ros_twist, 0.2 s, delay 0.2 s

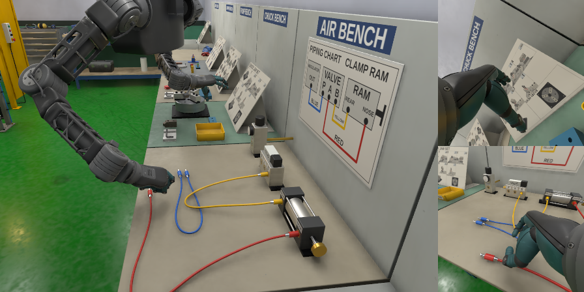R 243 -435 911, -26 43 -87, 84 54 2, 15, tips 17 26 106, 17 69 108, 7 43 74, -10 40 66. L 171 260 1023, 25 65 -71, -75 -34 -57, 96, tips 15 12 123, 21 -106 124, 4 -106 125, -13 -107 122. Base. Camera 710 -1111 1445, -32 84 -44, 93 36 1

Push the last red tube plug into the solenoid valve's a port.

right_twist: {linear: {x: -0.103, y: 0.057, z: -0.072}, angular: {x: -0.34, y: -0.19, z: 0.07}}
right_gripper: {position: 0.016}
right_thumb: {thumb_x: 0.000, thumb_y: 0.000, thumb_z: 0.000}
right_index: {index_x: 0.000, index_y: 0.000, index_z: 0.000}
right_middle: {middle_x: 0.000, middle_y: 0.000, middle_z: 0.000}
right_ring: {ring_x: 0.000, ring_y: 0.000, ring_z: 0.000}
left_twist: {linear: {x: 0.000, y: 0.000, z: 0.000}, angular: {x: 0.00, y: 0.00, z: 0.00}}
left_gripper: {position: 0.096}
left_thumb: {thumb_x: 0.000, thumb_y: 0.000, thumb_z: 0.000}
left_index: {index_x: 0.000, index_y: 0.000, index_z: 0.000}
left_middle: {middle_x: 0.000, middle_y: 0.000, middle_z: 0.000}
left_ring: {ring_x: 0.000, ring_y: 0.000, ring_z: 0.000}
cmd_vel: {linear: {x: 0.000, y: 0.000}, angular: {z: 0.00}}
